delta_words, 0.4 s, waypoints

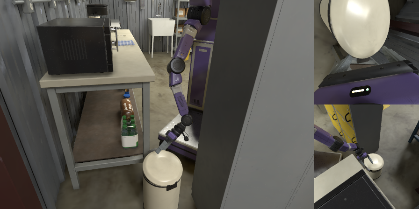R 41 870 980, -61 75 -26, -33 -53 -78, 110. Camera 1306, 1 48 88, 100 -2 0

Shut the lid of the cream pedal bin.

R right 16 up 44 away 38 tipaway 5 cw 7 tipright 6 open 1
